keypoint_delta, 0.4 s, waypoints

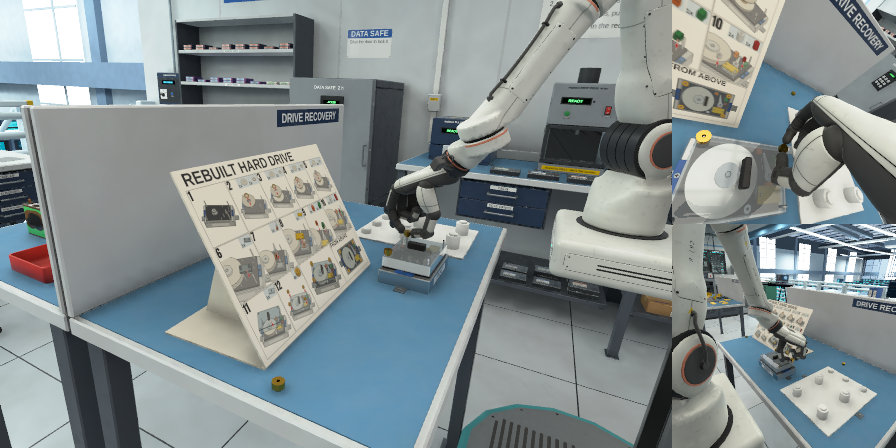R 185 314 899, -2 100 3, -64 -4 77, 8, tips 24 45 154, 25 87 157, 9 62 105, -14 57 93, -30 55 85. Base. Camera 369, 1 31 95, 100 -4 0

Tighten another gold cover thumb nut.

R500500500495500506505500494t500503501i501493500m500500500r500500500l500501499
